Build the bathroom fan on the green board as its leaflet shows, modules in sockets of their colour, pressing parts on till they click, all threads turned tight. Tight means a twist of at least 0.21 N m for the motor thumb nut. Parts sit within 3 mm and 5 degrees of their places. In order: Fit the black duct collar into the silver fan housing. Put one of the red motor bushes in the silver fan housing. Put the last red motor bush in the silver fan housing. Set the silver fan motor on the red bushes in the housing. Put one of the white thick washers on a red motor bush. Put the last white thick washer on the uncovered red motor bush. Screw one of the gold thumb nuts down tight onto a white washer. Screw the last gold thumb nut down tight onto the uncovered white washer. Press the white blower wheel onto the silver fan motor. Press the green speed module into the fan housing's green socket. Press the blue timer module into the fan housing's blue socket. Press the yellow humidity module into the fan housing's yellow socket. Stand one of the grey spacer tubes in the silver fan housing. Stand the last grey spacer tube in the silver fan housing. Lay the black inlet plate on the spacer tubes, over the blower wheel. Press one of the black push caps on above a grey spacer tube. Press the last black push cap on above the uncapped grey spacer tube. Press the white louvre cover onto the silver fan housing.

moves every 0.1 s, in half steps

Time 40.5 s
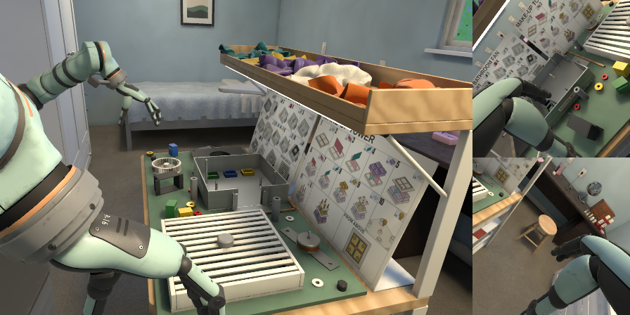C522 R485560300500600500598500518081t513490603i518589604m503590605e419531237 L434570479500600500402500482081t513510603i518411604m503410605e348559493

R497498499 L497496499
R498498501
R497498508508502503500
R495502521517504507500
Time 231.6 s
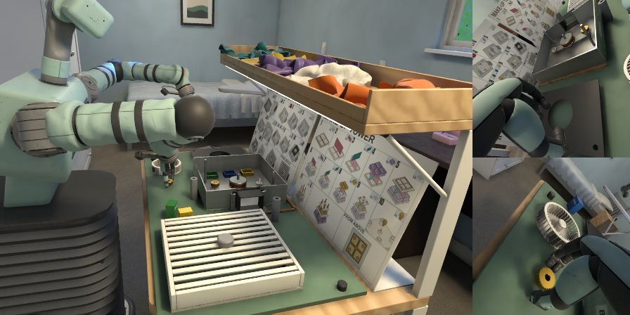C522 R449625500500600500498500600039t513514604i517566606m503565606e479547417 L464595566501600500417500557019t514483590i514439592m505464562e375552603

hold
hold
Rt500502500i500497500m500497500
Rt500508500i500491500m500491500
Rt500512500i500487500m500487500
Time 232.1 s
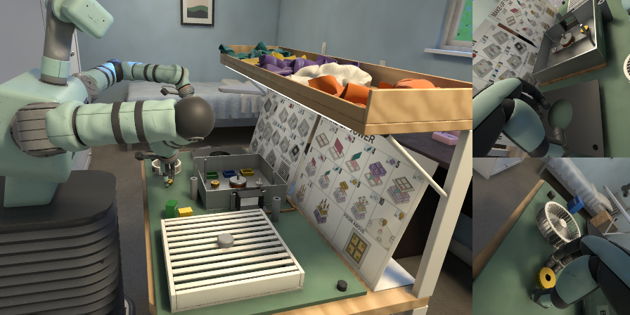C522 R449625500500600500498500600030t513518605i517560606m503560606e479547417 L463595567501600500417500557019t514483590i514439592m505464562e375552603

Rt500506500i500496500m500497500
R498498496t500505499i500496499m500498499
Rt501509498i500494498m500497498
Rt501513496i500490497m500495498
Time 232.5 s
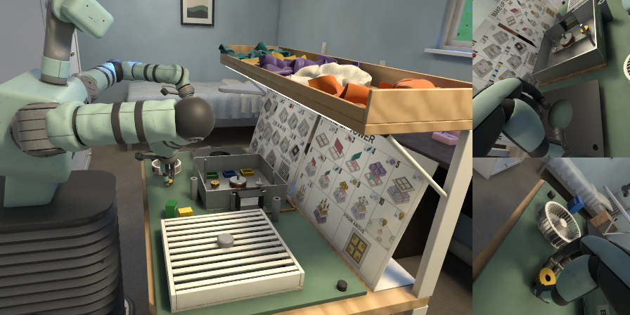C522 R449625499500600500498500600022t513522604i518556605m503556605e479548417 L463595567501600500418500557019t514483590i514439592m505464562e375552603

hold
Rt501513497m500495499
Ri499490497
hold
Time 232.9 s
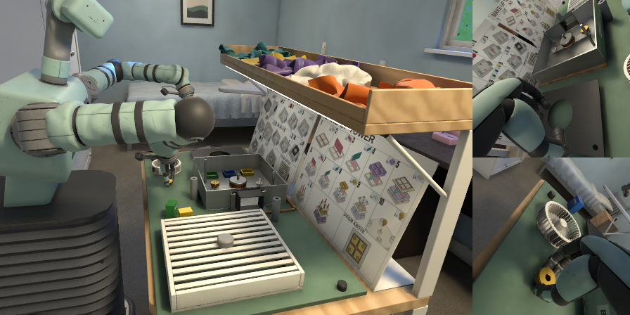C522 R449625499500600500498500600020t512523604i518556605m503555605e479548417 L463595567501600500418500557019t514483590i514439592m505464562e375552603

R499492498
R501470497
R505442497
R517418498
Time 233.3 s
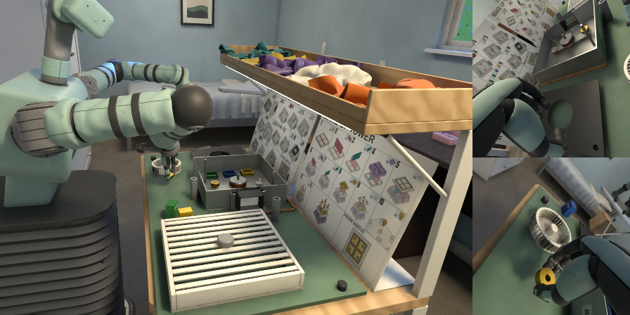C522 R450619499500600500498500600020t512522604i518556605m503555605e478541416 L464595567501600500418500557019t514483590i514439592m505464562e375552603

R536404499
R561408500
R583424500
R598444498
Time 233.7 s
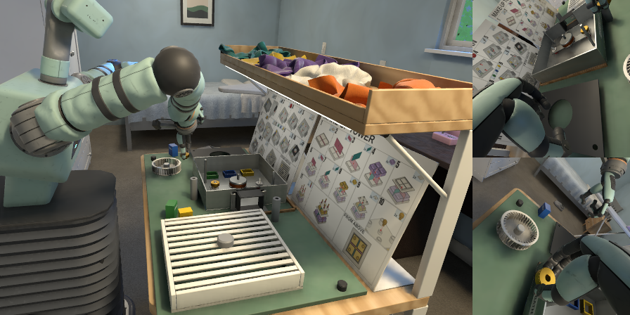C522 R466599500500600500498500600020t512522604i518556605m503555605e472523411 L463595567501600500417500557019t514483590i514439592m505464562e375552603

R607464498
R614480497
R614490497
R612498498
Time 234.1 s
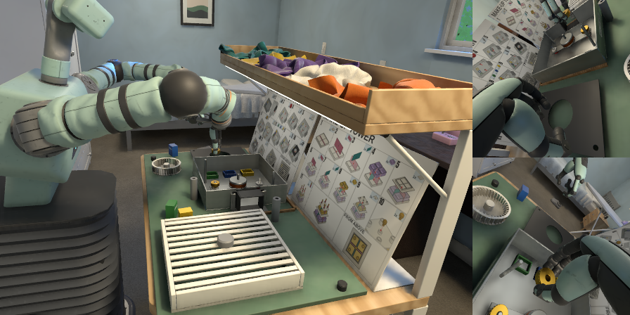C522 R491595499499600500498500600020t512522604i518556605m503555605e476533407 L464595566501600500417500557019t514483590i514439592m505464562e375552603

R612504498
R612516498
R608528500e512558550
R595548500e507558557
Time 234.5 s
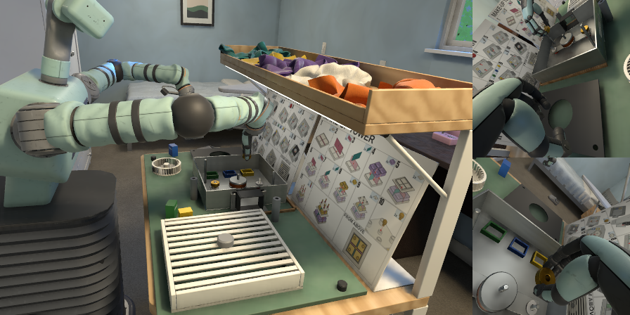C522 R513599499498600500498500600020t512522604i518556605m503555605e479545413 L463595566501600500417500556019t514483590i514439592m505464562e375552603

R579562500e503572557
R546564498e502570542
R517558498e499552523
R502532499e498528513
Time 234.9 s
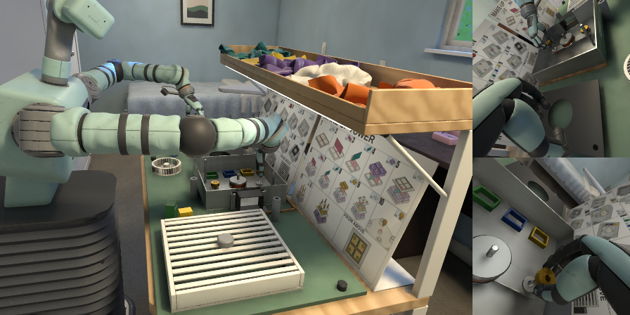C522 R525613499499600500498500600020t512522604i518556605m503555605e479558422 L464595567500600500418500557019t514483590i514439592m505464562e375552603

hold
hold
hold
hold
R499498498
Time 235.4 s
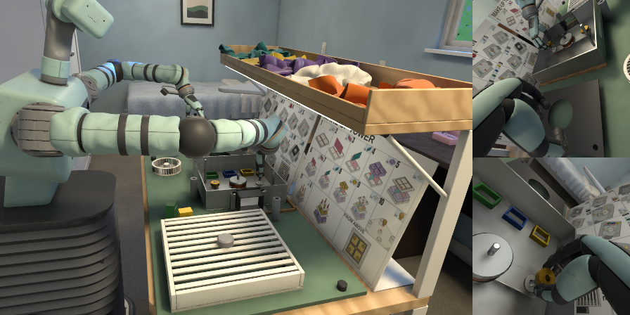C522 R524614499500600500498500600020t512522604i518556605m503555605e479559422 L463595567501600500417500557019t514483590i514439592m505464562e375552603

R497500499
R496502500
R496506497
R498508496
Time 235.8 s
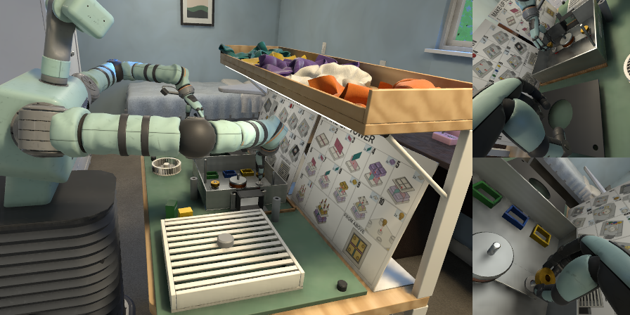C522 R524615499500600500498500600020t512522604i518556605m503555605e479560422 L463595567501600500418500557019t514483590i514439592m505464562e375552603

R498506496
R496502497
hold
hold
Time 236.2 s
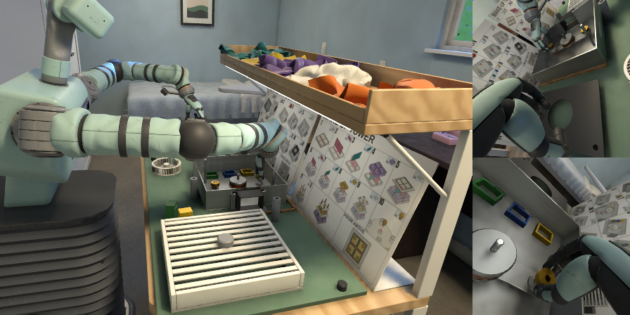C522 R524617499500600500498500600020t512522604i518556605m503555605e479561422 L464595567501600500418500557019t514483590i514439592m505464562e375552603

hold
R499496498
hold
hold
R496498497
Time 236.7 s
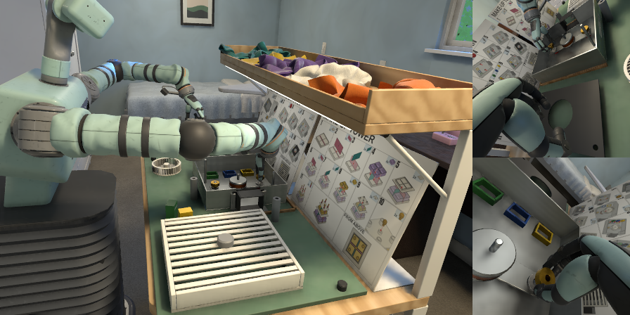C522 R525617500500600500498500600020t512522604i518556605m503555605e479561422 L464595567501600500418500557019t514483590i514439592m505464562e375552603

R496502497
R498504496
R498504496
R496504497
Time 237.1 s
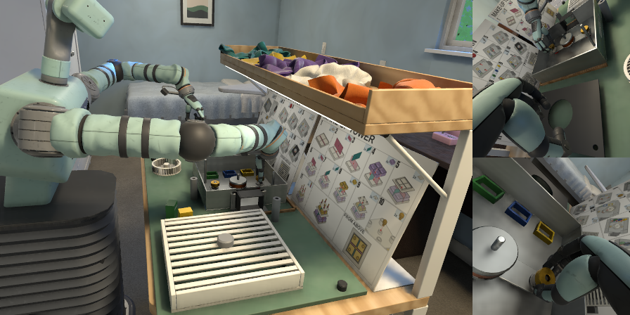C522 R525618499500600500498500600020t512522604i518556605m503555605e479562423 L464595567501600500418500557019t514483590i514439592m505464562e375552603

R496502497
hold
hold
R498498496500520500500t502514496i499491498m501497499
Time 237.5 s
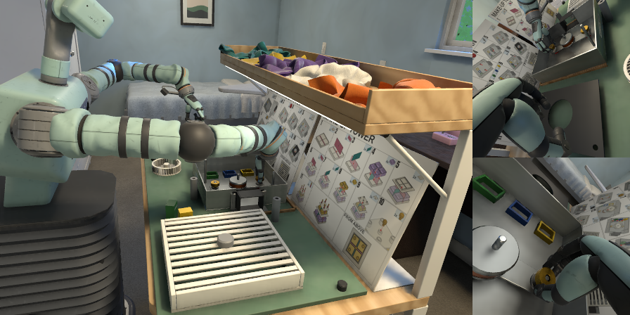C522 R524618499500600500500500600020t512522604i518555605m503555605e479562423 L463595567501600500418500557019t514483590i514439592m505464562e375552603

R497498495500542500500
R497498495499566498500
R496498497500576500500e496420502
R496498497502550499500
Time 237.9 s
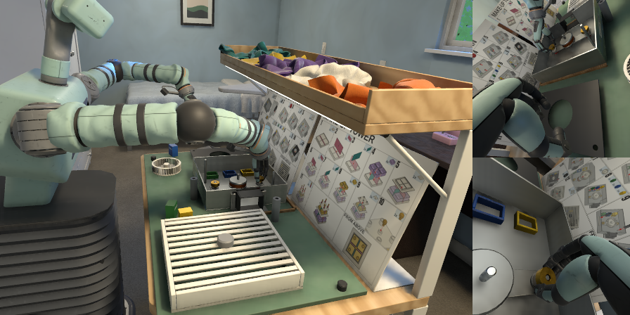C522 R524618499500600500545500589020t512523604i517556606m504556605e479550419 L463595566501600500417500557019t514483590i514439592m505464562e375552603

R498498496500518500500
hold
hold
R497496495500494500500t502509498i500492498m500497499
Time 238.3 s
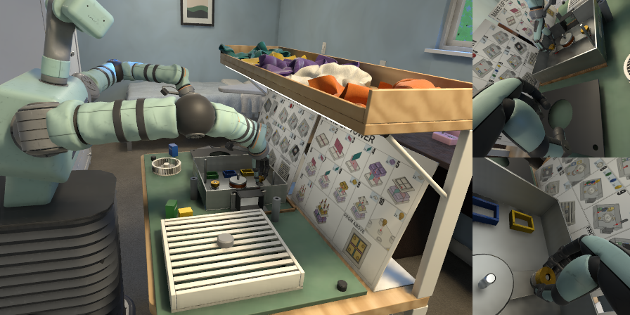C522 R524618499500600500548500588020t512523604i517556606m504556605e479547420 L464595567501600500418500557019t514483590i514439592m505464562e375552603

R497496495502484499500t501503499i500497499m500499499
R497498495510462497500t500499500i499500500m500501500
R496498493520440494500t499498500i500501500
R498498492525428496500t499498500i500501500m500502500
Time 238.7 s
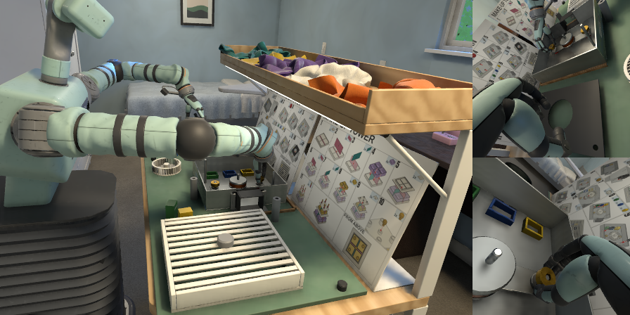C522 R524618499501600509516491598024t512522604i517559606m503558606e480558414 L464595566501600500418500557019t514483590i514439592m505464562e375552603

R501498493526430498500t499498500i500502500m500502500
R497498495518458500500t500495500i500504500m500505500
R496498497507486501500i500504499m500504500
Ri500502499
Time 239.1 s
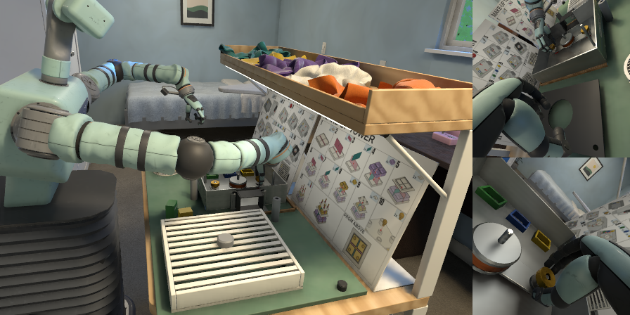C522 R524618499498598519490480598032t512517604i517562605m503562606e479569417 L464595567501600500418500557019t514483590i514439592m505464562e375551603

hold
Rt501503500i500497500m500496499
Rt501509500i500492500m500491499
R499498498499502498500t501511500i500489500m500489500
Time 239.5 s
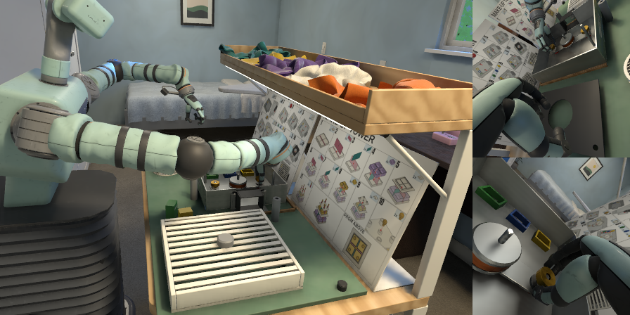C522 R524618499498598519490481598024t513521604i517558605m503557605e479570417 L464595566501600500418500557019t514483590i514439592m505464562e375552603

R496498497499508498500t500503500i500499500m500499500
R496498497500516500500t500507498i500498499m500500499
R498498496500538500500t501512496i500495498m500498498
R496498497500560500500i500494498
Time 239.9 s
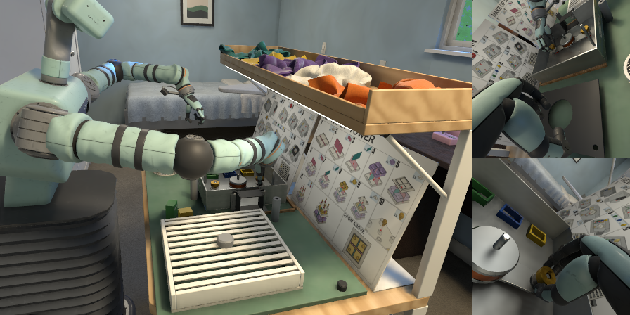C522 R525619499501598518505482598022t513523604i518557605m503557605e479567412 L464595566501600500418500557019t514483590i514439592m505464562e375552603

R495496498502554499500t501512497i500492498m501495499
R497496499502538499500
R497496499500532500500m500494498e501440515
R497496499500532500500
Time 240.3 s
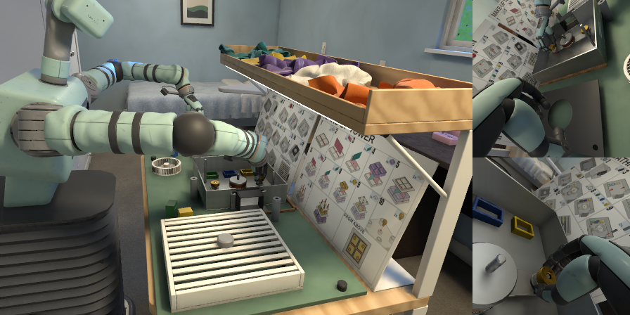C522 R524619499508598517540481590021t513523604i518557605m503557605e479554410 L463595566501600500417500557019t514483590i514439592m505464562e375552603

R497496499500530500500
R495498498501530502500
R495498498499534503500
R495498498498558501500
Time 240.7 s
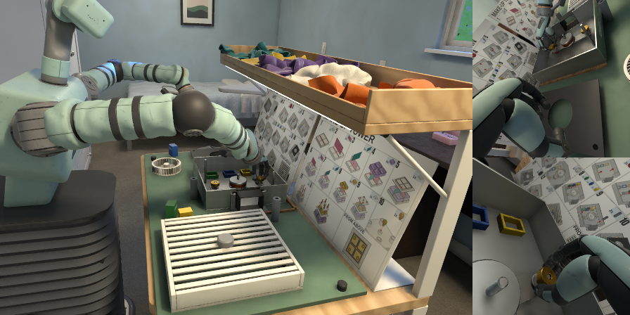C522 R524619499511598514562483576020t512524604i518557605m503557605e479544415 L464595567500600500418500557019t514483590i514439592m505464562e375552603

R497496499501582497500
R500496500503598496500e501530549
R498496501501606497500
R498496501499608498500e485512609
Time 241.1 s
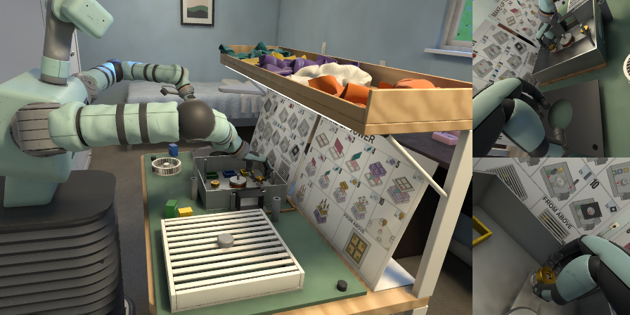C522 R524619499518598503597481514021t513523604i518557605m503556605e479550423 L463595567501600500417500556019t514483590i514439592m505464562e375552603

R501496502499610498500
R502496499497608499500
R502496499497606499500t502514497m501496499
R497496499498578501500
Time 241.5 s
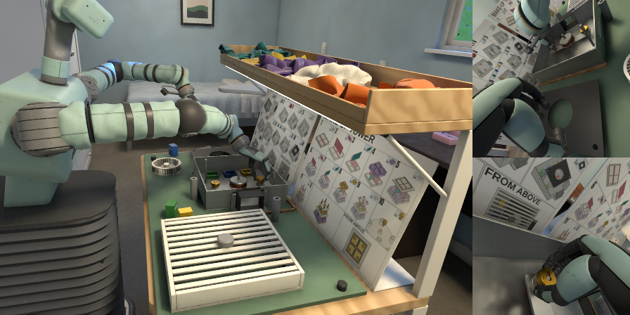C522 R525619500516598489579481442021t512523604i518555605m503556605e471556449 L463595567501600500418500557019t514483590i514439592m505464562e375552603

R494496497498534501500
hold
hold
Rt503512496
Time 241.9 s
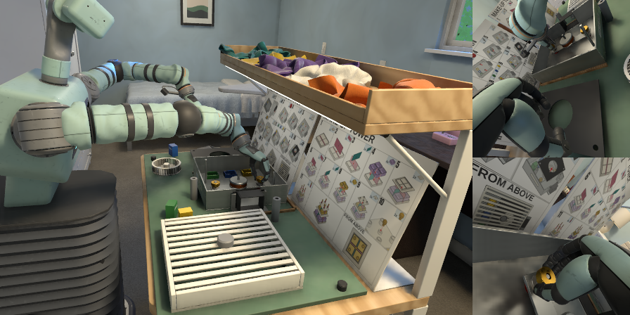C522 R525619500514598488575481436021t513523605i518556605m504557605e468558455 L464595566501600500418500557019t514483590i514439592m505464562e375552603

R495496496500494500500t501506498i499497499m500498499
R495494496500482500500t499500500i500499500m500501500
R497494495500450500500t499498500i500501500e530470446
R496496493500418500500t499498500i500501500m500502500
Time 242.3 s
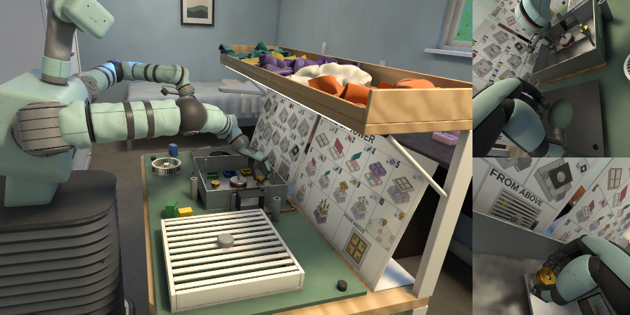C522 R525618500517598491589481459024t513521605i518558605m504558606e472555448 L464595567501600500418500557019t514483590i514439592m505464562e375552603

R494496492500402500500t499498500i500502500m500502500
R496498493501396502500t499497500i500503500m500504500
R497498495501396502500t500495500i500505500m500504500e522494391
R497498495503398501500t500496500
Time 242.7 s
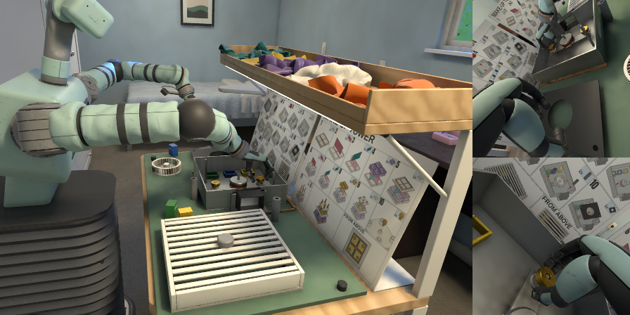C522 R524618499518598505593481532032t513517605i518562605m504562606e479550424 L464595566501600500418500557019t514483590i514439592m505464562e375552603

R497498495501398502500i499501500m500501500
R499498494502402504500e498476458
R501496493504426503500
R503492496504452500500e495466516
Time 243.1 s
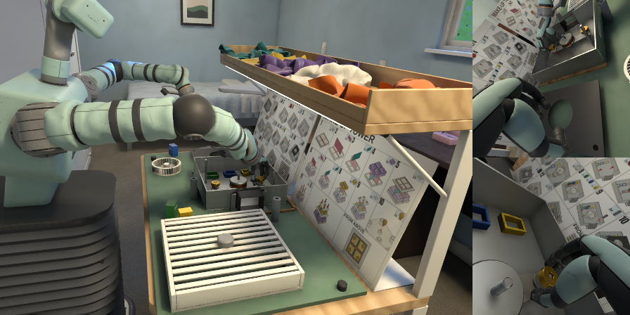C522 R524619499511598514560482578034t513516605i518563605m503563606e479545414 L464595566501600500417500556019t514483590i514439592m505464562e375552603

R502494499502466499500e498492510
R502494499502472499500
R498496496502470499500
R497496495502468499500
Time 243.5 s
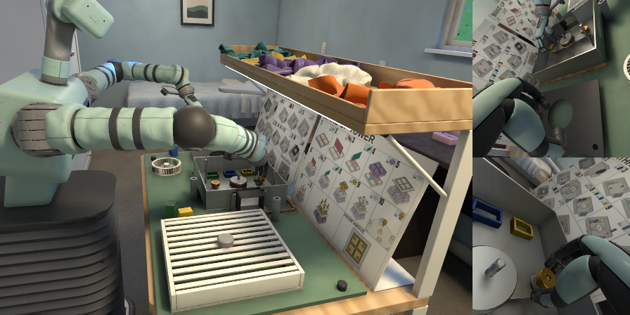C522 R524618499507598517537481591034t513516605i517562605m503563606e479551411 L464595567501600500418500557019t514483590i514439592m505464562e375552603

R500496496500458500500
R501496497498430501500
R499498498501422502500
R496500497504454500500
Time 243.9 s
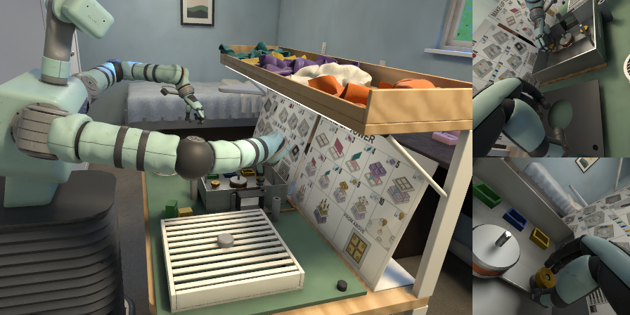C522 R525618499498598519492481598034t513516605i517562605m503563606e479569416 L464595567501600500417500556019t514483590i514439592m505464562e375552603

R496498497502486499500
hold
hold
Rt500505500i500496500m500495500
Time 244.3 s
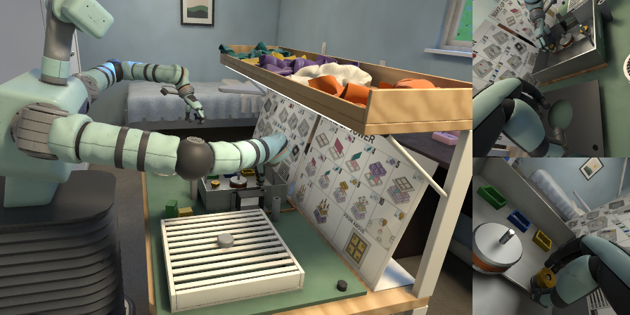C522 R525618499498598519490481598034t513516605i517562605m503562606e479570417 L463595566501600500418500557019t514483590i514439592m505464562e375551603

R499498498500502500500t500511500i500490500m500489500
R499498498500508500500t500503500i500499500m500499500
R496496497500516500500t500507499i500496499m500498499
R496496497499540498500t501511497i500494498m500498498
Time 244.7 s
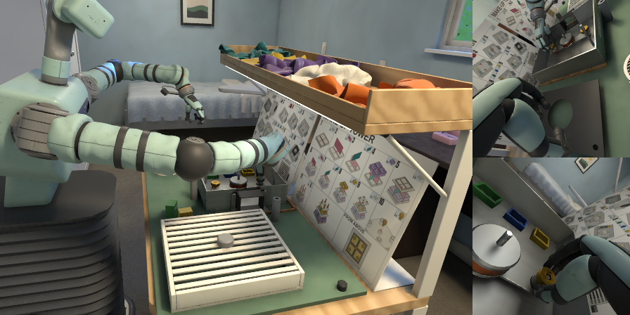C522 R525619499500598518500482598023t512522605i518557605m503558605e479569415 L464595567501600500418500557019t514483590i514439592m505464562e375552603

R497496499500560500500t501513496i500492498m500495498
R496496497502554499500
R495496498502540499500t501512497i499492498m500495499e502440499
R496496500500534500500
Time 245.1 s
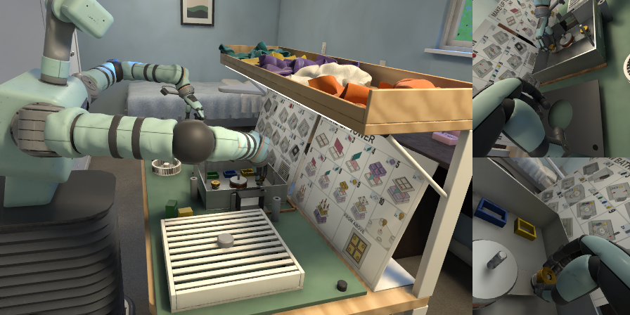C522 R525619499507598517533481593021t513524604i518557605m503557605e479557409 L463595566501600500417500556019t514483590i514439592m505464562e375552603

R497496499500534500500
R496496497500534500500
R496496497501534502500
R493500499499550503500e505538488
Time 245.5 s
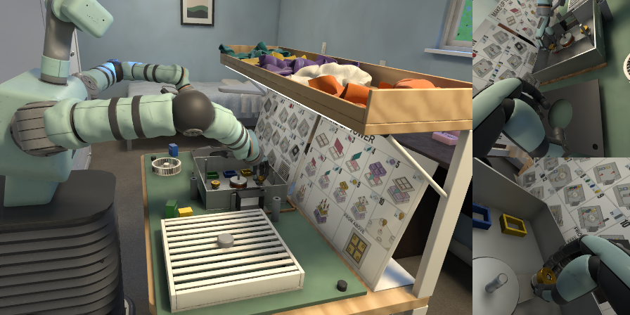C522 R524619499511598514559482579021t512524604i517556605m503557605e479544415 L463595567501600500418500557019t514483590i514439592m505464562e375551603

R495498498500576500500
R499494498501596497500
R500494500501606497500
R498496501501610497500
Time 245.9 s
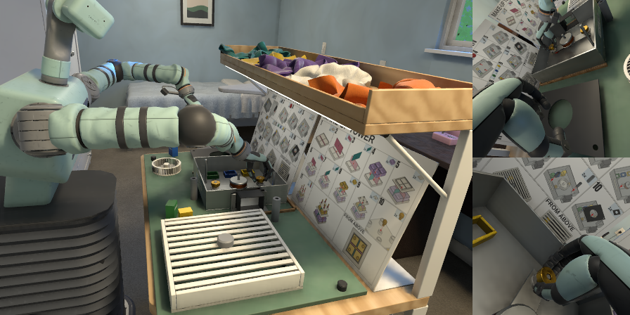C522 R525619499518598504596482520020t514524604i518557605m503557605e479553421 L463595567501600500417500556019t514483590i514439592m505464562e375552603

R498496501499610498500e477514620
R500496500497608499500
R500494500497606499500
R499494498497588499500
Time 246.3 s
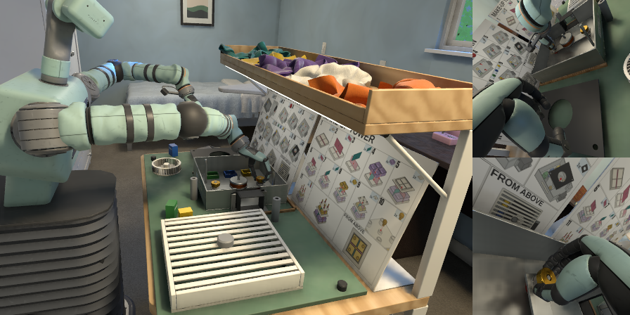C522 R525619500516598490582481446020t513523604i518555605m503556605e473557446 L463595567500600500418500557019t514483590i514439592m505464562e375552603

R495496496497548499500
hold
hold
hold
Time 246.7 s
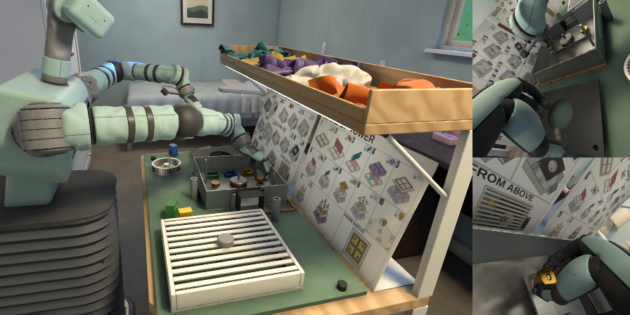C522 R525619500515598488574481436020t513523604i518556605m503556605e468560455 L464595566501600500418500557019t514483590i514439592m505464562e375551603

R495496496500500500500
hold
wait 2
R495494496500494500500t500509498i500495499m500497499
R494494497500482500500t500503500i500499500m500499500
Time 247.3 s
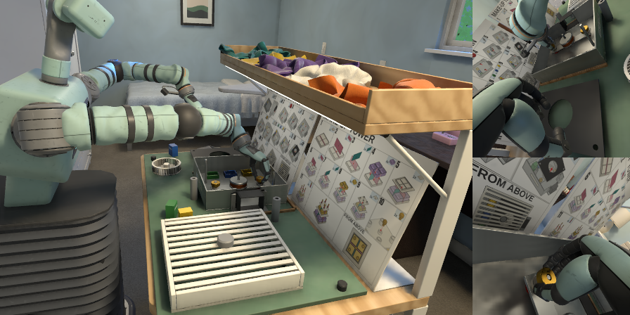C522 R525619500515598488575481437021t513523604i518556605m503556605e469560454 L464595567501600500417500557019t514483590i514439592m505464562e375551603

R495494494500448500500t500499500i500501500m500501500
R495494494500414500500t499498500i500501500m500501500
R494496492501400502500t499498500i500502500m500502500
R496498493501398502500t499498500i500502500m500503500e531488387
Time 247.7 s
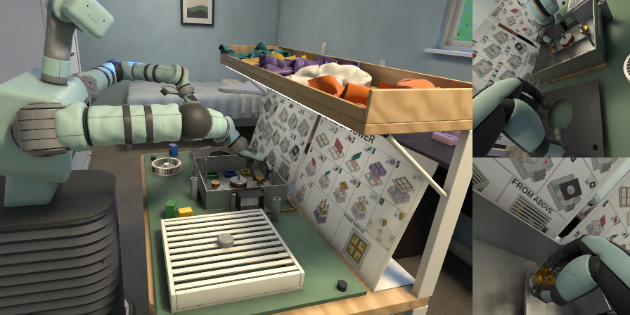C522 R525618499519598497597480485025t514521605i518559605m503558606e477555434 L463595566501600500418500557019t514483590i514439592m505464562e375552603

R497500495501396502500t499496500i500504500m500505500e519494393
R497498495501396502500i500504500
R496498493501396502500i500502500
R496500493501400502500e500472462
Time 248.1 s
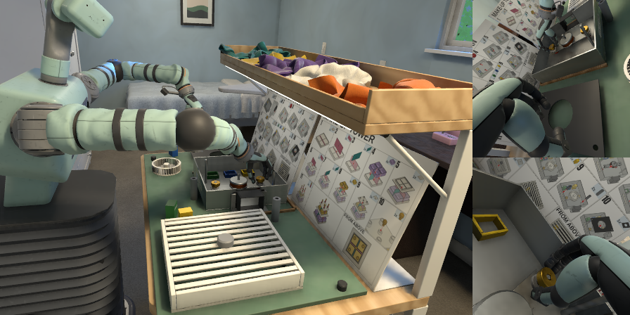C522 R524619499515598510580482558033t513517605i518562605m503563606e480553414 L463595567501600500417500556019t514483590i514439592m505464562e375551603

R499498494503424501500e497454499
R503492496504450500500t500499500
R504492498502462499500
R502492499502466499500
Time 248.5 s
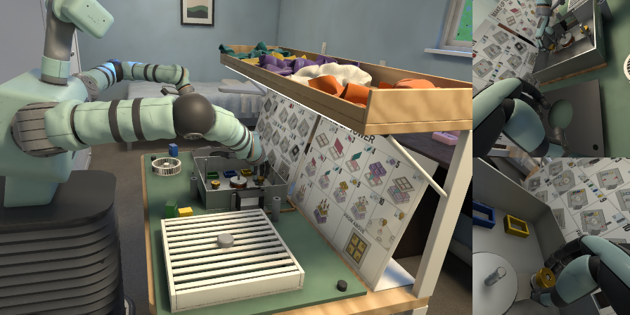C522 R525618499509598516547482587034t513517605i518562605m503563606e479546414 L463595567501600500417500557019t514483590i514439592m505464562e375552603

R498496496501464502500
R502498495500454500500
R503498496500428500500
R498498496503422501500
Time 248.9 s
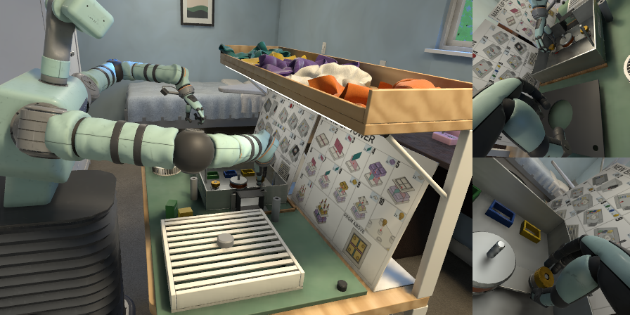C522 R525618499502598517511483598034t513516605i518562605m503563606e479565412 L464595566501600500417500556019t514483590i514439592m505464562e375552603

R495498498504452500500
hold
hold
hold
